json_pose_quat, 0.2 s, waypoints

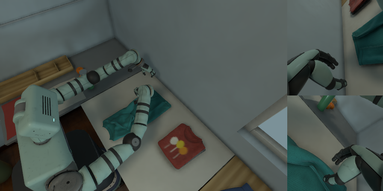R 613 111 95, 7 0 -100, 3 100 0, 39, tips 13 13 105, 18 66 105, 3 65 105. L 750 201 151, 15 13 -98, -65 76 0, 40, tips 13 -13 105, 18 -66 105, 4 -65 105. Base. Camera 347 -417 980, 28 49 -83, 84 -54 -3
{"right": {"position": [0.613, 0.111, 0.095], "rotation": [0.034, 0.016, 0.999, -0.002], "gripper": 0.039, "thumb": [0.013, 0.013, 0.105], "index": [0.018, 0.066, 0.105], "middle": [0.003, 0.065, 0.105]}, "left": {"position": [0.750, 0.201, 0.151], "rotation": [0.096, -0.342, 0.934, 0.037], "gripper": 0.040, "thumb": [0.013, -0.013, 0.105], "index": [0.018, -0.066, 0.105], "middle": [0.004, -0.065, 0.105]}, "base": [0.000, 0.000, 0.000]}

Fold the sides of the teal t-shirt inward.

{"right": {"position": [0.610, 0.112, 0.077], "rotation": [0.034, 0.015, 0.999, -0.003], "gripper": 0.030, "thumb": [0.013, 0.018, 0.105], "index": [0.018, 0.060, 0.105], "middle": [0.003, 0.060, 0.105]}, "left": {"position": [0.750, 0.201, 0.150], "index": [0.017, -0.065, 0.105], "middle": [0.003, -0.066, 0.105]}}
